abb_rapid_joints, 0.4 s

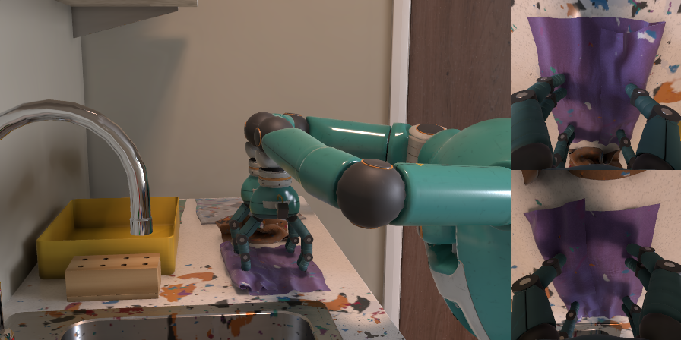R joints 113 49 -67 99 97 -97 -104, 488 -56 27, 0 1 -100, -100 -1 0, 88, tips 0 -53 146, 12 52 147, -12 52 146. L joints 113 49 -66 100 -84 98 77, 483 55 29, 1 0 -100, 100 0 1, 87, tips 0 53 146, 12 -52 147, -12 -52 146. Torso joints 393. Base. Camera 637 1159 412, -11 -98 -18, -99 11 -1
T_ROB_R: MoveAbsJ [113.1,48.7,-66.9,98.8,96.9,-96.9,-104.4], vmax, fine, tool0;
T_ROB_R: g_MoveTo 87.7;
T_ROB_R: Set_thumb [0.0,-52.9,145.7];
T_ROB_R: Set_index [11.5,51.9,146.9];
T_ROB_R: Set_middle [-11.5,51.8,146.5];
T_ROB_L: MoveAbsJ [112.9,48.7,-66.0,100.4,-83.5,97.6,77.3], vmax, fine, tool0;
T_ROB_L: g_MoveTo 87.5;
T_ROB_L: Set_thumb [0.0,53.1,145.6];
T_ROB_L: Set_index [11.5,-51.6,146.5];
T_ROB_L: Set_middle [-11.5,-51.5,146.4];
Set_torso [392.7];
Set_base [0.0,0.0,0.0];

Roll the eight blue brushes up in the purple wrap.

T_ROB_R: MoveAbsJ [113.1,48.4,-66.9,97.6,96.8,-97.0,-105.4], vmax, fine, tool0;
T_ROB_R: g_MoveTo 88.7;
T_ROB_R: Set_thumb [0.0,-53.9,144.7];
T_ROB_R: Set_index [11.5,52.3,146.8];
T_ROB_R: Set_middle [-11.5,51.4,146.5];
T_ROB_L: MoveAbsJ [113.0,48.0,-66.2,97.9,-83.9,97.8,75.5], vmax, fine, tool0;
T_ROB_L: g_MoveTo 88.4;
T_ROB_L: Set_thumb [0.0,53.1,144.6];
T_ROB_L: Set_index [11.5,-51.9,146.3];
T_ROB_L: Set_middle [-11.5,-51.9,146.3];
Set_base [-0.1,0.2,0.0];
